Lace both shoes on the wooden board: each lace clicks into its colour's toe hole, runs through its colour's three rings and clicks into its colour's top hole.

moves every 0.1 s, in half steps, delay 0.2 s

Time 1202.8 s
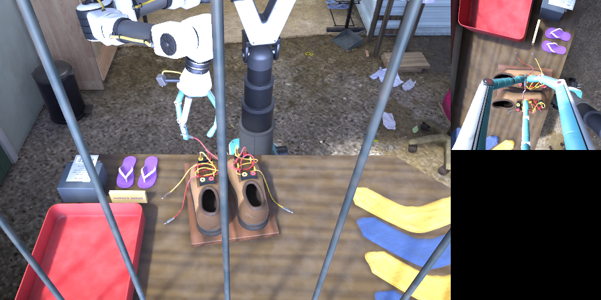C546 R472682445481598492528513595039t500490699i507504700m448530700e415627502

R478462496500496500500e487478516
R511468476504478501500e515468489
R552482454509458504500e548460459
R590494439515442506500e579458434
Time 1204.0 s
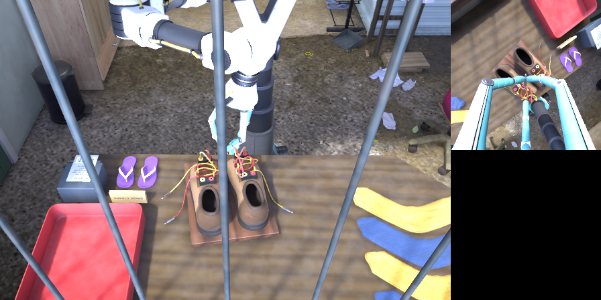C546 R503679431480598498452492587039t500490699i507504700m448530700e445615483

R618524544518432498500
R616528549520432499500
R609534551522432500500
R598544551522432500500
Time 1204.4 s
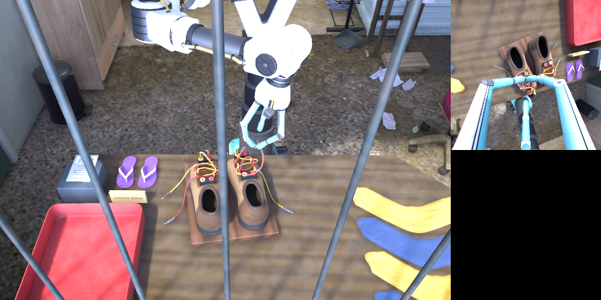C546 R522683437480598501422484560039t500490699i507504700m448530700e458616478

R586554548522432500500
R571568549522432500500
R557580548520432497500
R539594547521432495500
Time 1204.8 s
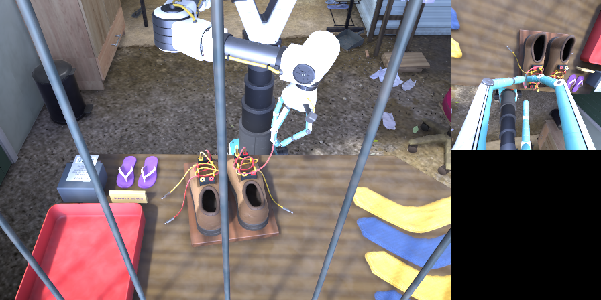C546 R537692446478597505405478523039t500490699i507504700m448530700e470621475

R527604547521434495500
R518612548521434495500
R514616546521434495500
R512616546521434495500
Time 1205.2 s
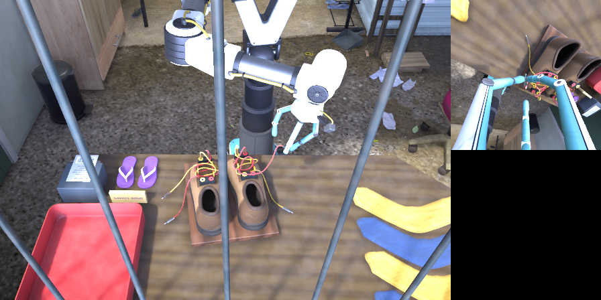C546 R542709453477597508404479482039t500490699i507504700m448530700e474631474

R512612541519440495500
R509598531513456494500
R508582518508474497500
R507566509503488497500
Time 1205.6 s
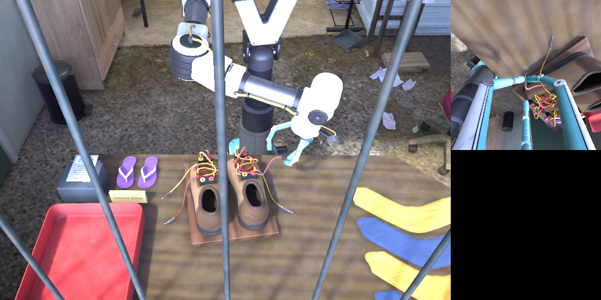C546 R544728460477597511416486448039t500490699i507504700m448530700e476642474

R507560503
R506558500499498497500
R505556498497500497500
R504556500497500497500
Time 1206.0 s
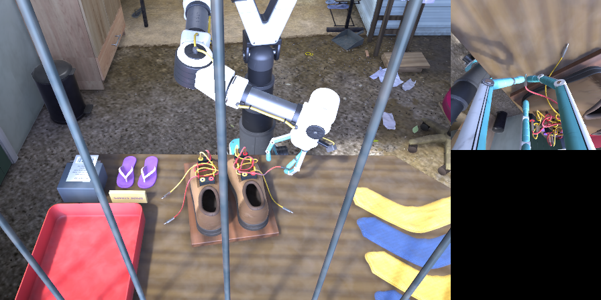C546 R545739461477597512418488444039t500490699i507504700m448530700e478648475

R506554500497500497500
R506548500
R506538500
R504524501
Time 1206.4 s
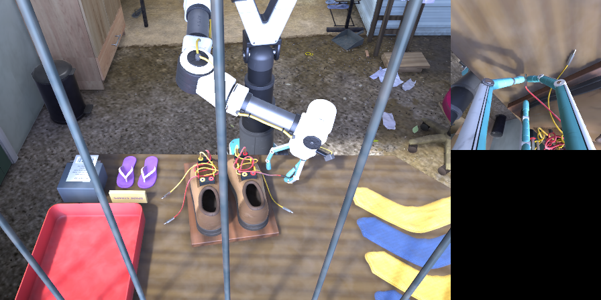C546 R546749461479597510418488444039t500490699i507504700m448530700e479653476

R503512503498500499500
hold
Rt500501500i501500499
Rt500502501
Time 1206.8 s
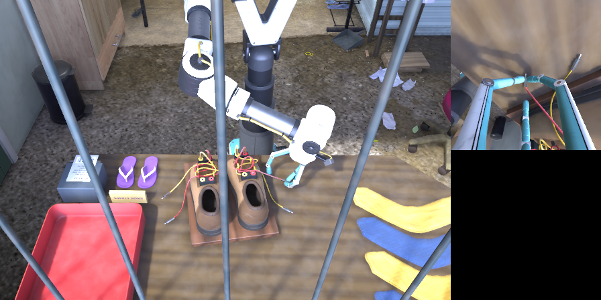C546 R546752460479597510418488444039t500490699i507504700m448530700e480655476

Rt500503501i502500499
Rt500504500i500498498
Ri498496498
Rt500502498i495494498
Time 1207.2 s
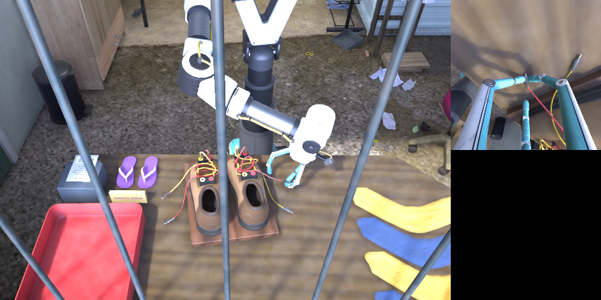C546 R547752461480597510418488444040t500492700i510506699m448530700e480655476

Rt500501498i493492499
Ri491491499
Rt500501498i491491499
Rt500503499i491492499
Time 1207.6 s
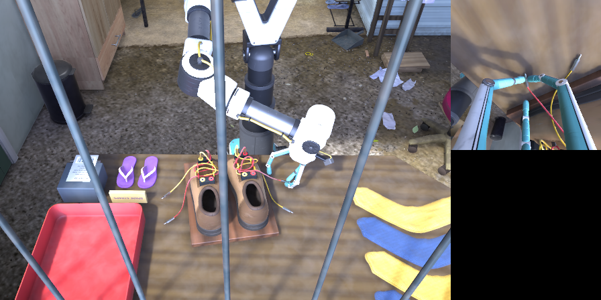C546 R546752460479597510418488444040t500490699i508504700m448530700e479655476

R501500503t500505499i493493498
Rt500508500i495494497
Rt500510499i498496496
Rt500499499i506501498m519489500
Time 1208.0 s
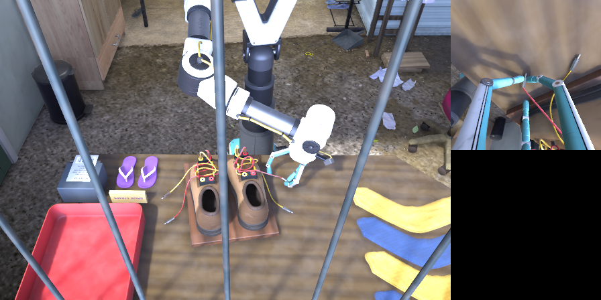C546 R546752460479597510418488444039t500489700i505504701m448530700e479655476

Rt500492498i509501499m517490501
Rt500493497i510501500m516491501
R501498503t500492498i510503503m514492501
Rt500496500i507503504m514492500
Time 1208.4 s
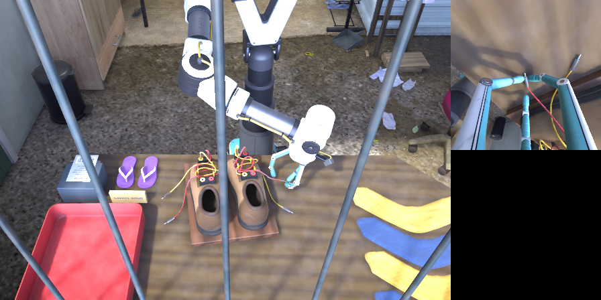C546 R546752460479597510418488444033t500485698i512505698m465520700e479655476

Rt500500502i500501503m514492499
Ri495501503m512493499
Ri493501502
Rt500501501i493502503
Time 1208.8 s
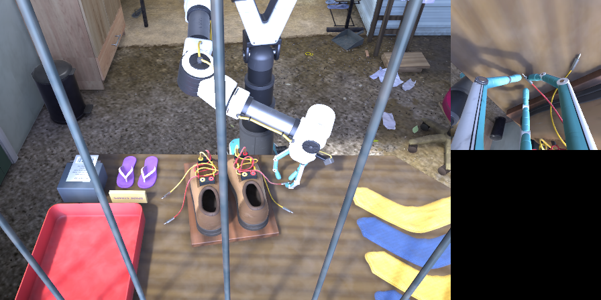C546 R547752460480597509418488444021t500483699i512506701m482510700e479654476

Ri498503502
Ri504503501
Ri511503499
Ri511499498
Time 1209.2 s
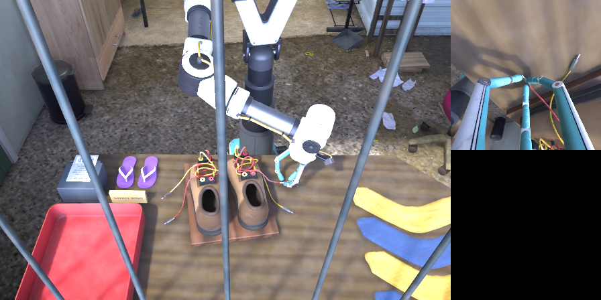C546 R547752460480597509418488444014t500484700i505507702m486508700e479654476

Ri512497498
Ri511497499
R499492502499500497500i507499501
R499478504498500495500t500501499i501501503
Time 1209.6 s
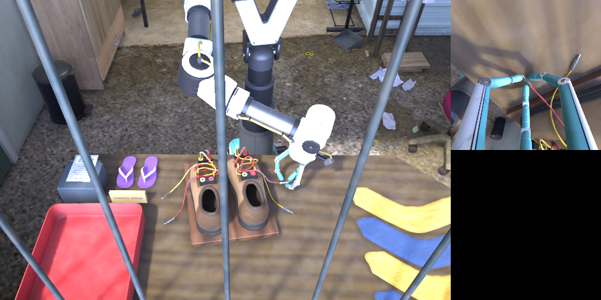C546 R546752460480597510418488444020t500484700i517505699m486508700e479655476

R499454504495498490500i489501502
R498432506493498484500i490502501
R493406506492498482500t500499501i496502499
R491388507490498481500i502501499
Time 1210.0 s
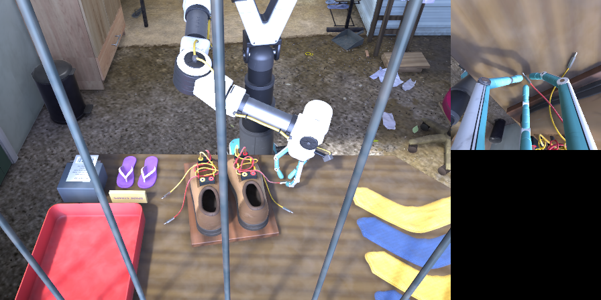C546 R546746460484599507418491444016t500485699i510506701m486508700e474652476

R489382506492500482500i503501499
R491388507491498484500i502500499e437444508
R493412508494500487500e450456508
R495438507495500492500
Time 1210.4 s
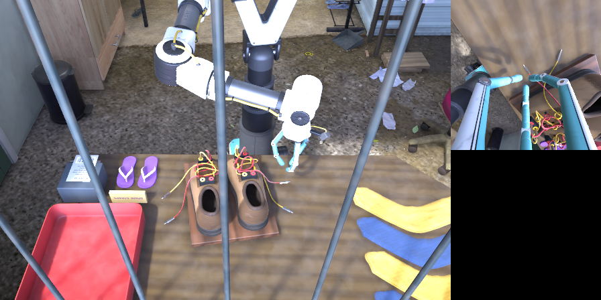C546 R545728461495600502418497443018t500484700i513508700m486508700e462642476

R499464504498500495500
hold
hold
hold
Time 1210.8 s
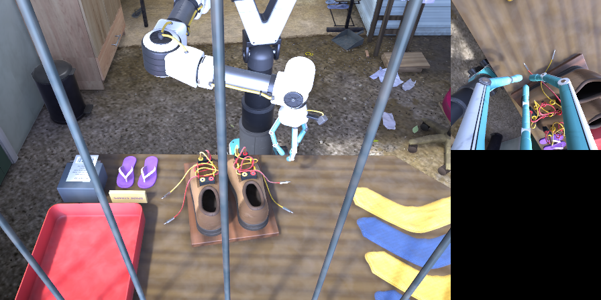C546 R545720461500600500418500443018t500484700i513507700m486508700e458638477

R501498503
hold
Rt500497501i503502501m498501501
Rt500480505i518511505m482510505
Rt500456506i537521505m463521505
Rt500439501i552530502m448530502
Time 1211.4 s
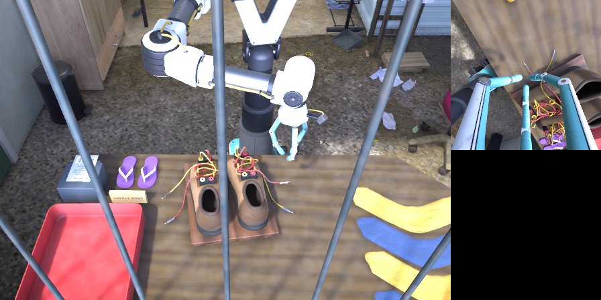C546 R545720461500600500418500443032t500477702i519511702m481511702e458638477

Rt500453496i544526496m456526496
Rt500468494i532519494m468519494
Rt500484496
hold
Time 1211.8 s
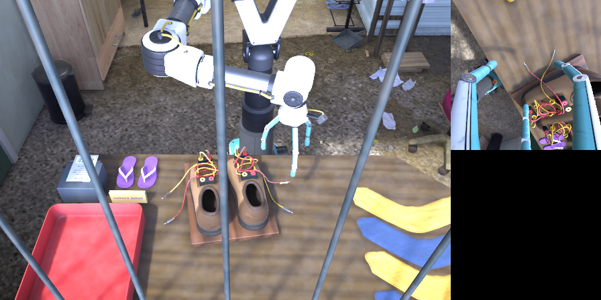C546 R545720461500600500418500443163t500412702i576544702m424544702e458638477

Ri502501499m498501499
Rt500502499i497498499m502499499
Rt500516504i483490505m516490505
Rt500524506i479488506m521488506
Rt500524505i479488505m521488505
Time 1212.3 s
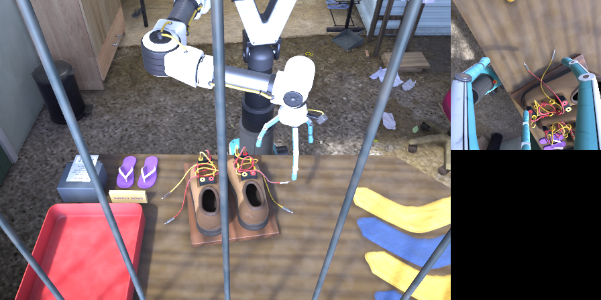C546 R545720461500600500418500443167t500410700i577544701m422545701e458638477

Rt500524503i479488503m521488503
Rt500524502i479488502m521488502
Rt500524501i479488501m521488501
Rt500524499i479488499m521488499
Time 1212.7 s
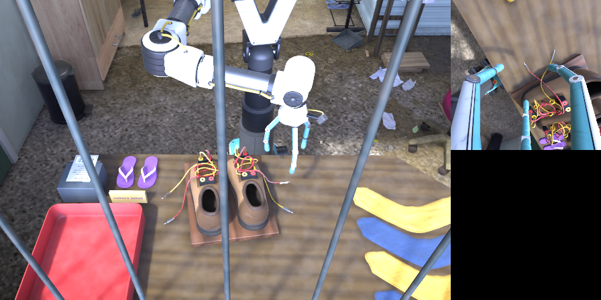C546 R545720461500600500418500443099t500444707i548528707m451528707e458638477

Rt500519498i484490498m517490498
Rt500514497i488493497m512493497
Rt500510497i492495497m509495497
Rt500508496i493496496m507496496
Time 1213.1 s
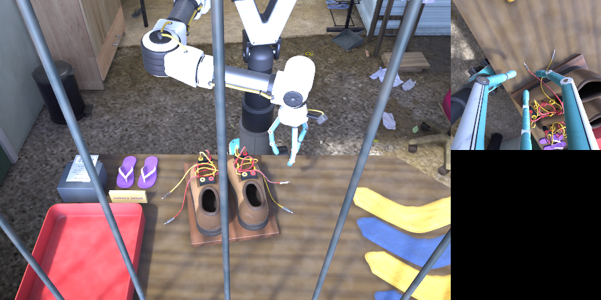C546 R545720461500600500418500443046t500471705i525515705m474515705e458638477

Rt500508496i493496496m507496496
Ri495497497m505497497
R501500503t500488496i512507495m488507495
R499510502t500484479i513508479m487508479
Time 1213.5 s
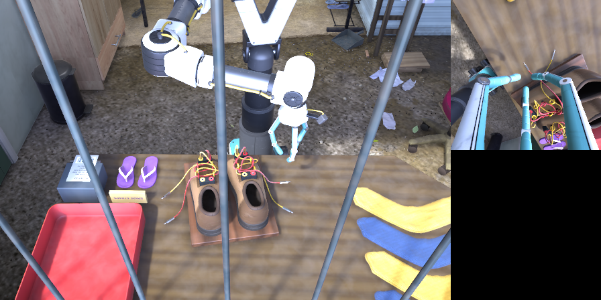C546 R545720461500600500418500443025t500482700i516509700m483510700e458638477

R495526502t500491469i508505469m493504469
R487558501t500501475i500500475m501500475
R480586501t500509488i494497488m506497488
R474608501t500510497i492495497m508495497
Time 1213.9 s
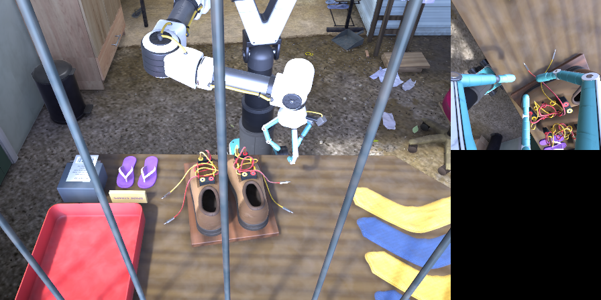C546 R544724461500600500418500443045t500470670i525515670m475514670e457640478

R472612500t500511500i490494500m509494500
R478594502t500504498i495497497m505497497
R485568501t500501500i499500500m501500500
R492538503t500502499i498499499m502499499
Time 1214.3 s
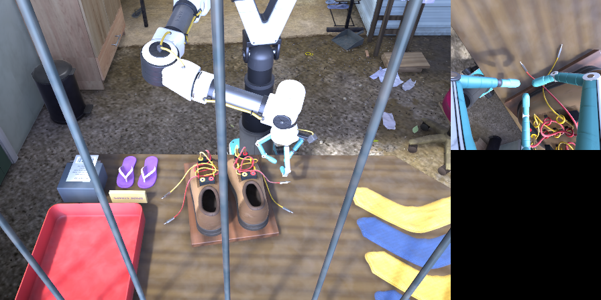C546 R539742461500600500418500443022t500482667i515509667m485509667e455649479

Rt500509496i490494496m510494496
R499504502t500502501i498499501m501499501
Rt500504499i495497498m505497498
Rt500496503i505502503m495503503
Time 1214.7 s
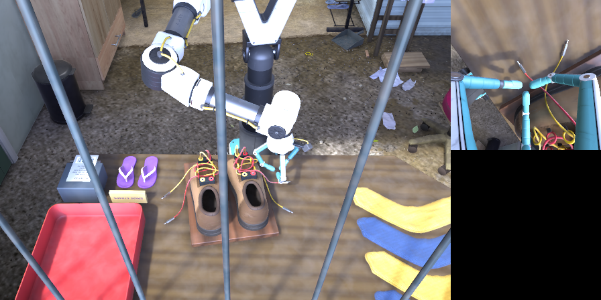C546 R538747461500600500418500443010t500488664i509506664m491505664e454652480

Rm497502502
R503502503499502502500t500497502
R504512501500506506500i501501501
R504528500498512512500
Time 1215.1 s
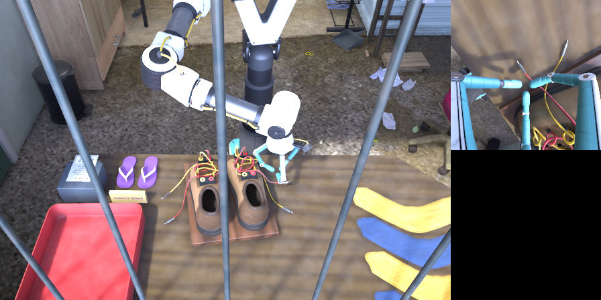C546 R538747460500600500418500443018t500484667i514507667m487508667e454652480

R503548497496520520500
R503556497496524522500
R503552499495520518500
R502538501
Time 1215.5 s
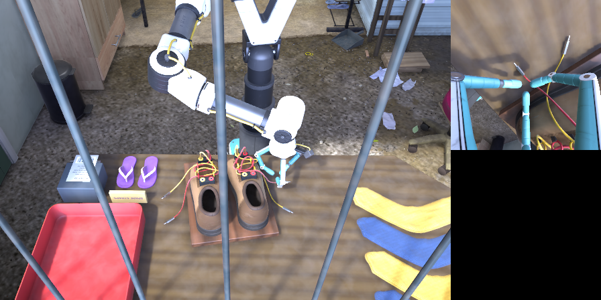C546 R538754460491600499413491451019t500484667i514508667m486508668e462654479

R499528502
R501518503
hold
hold
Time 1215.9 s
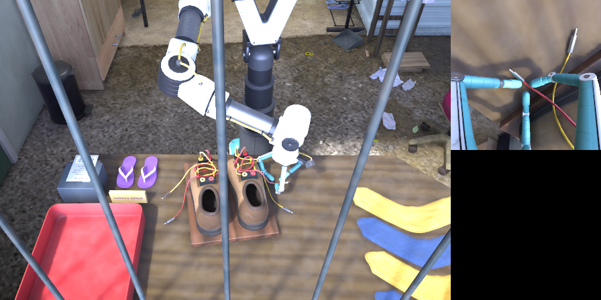C546 R537760460486599498411487456019t500484667i514508667m486508667e466657479

R500506500500500500500
Rm500499501
hold
Rm501499501
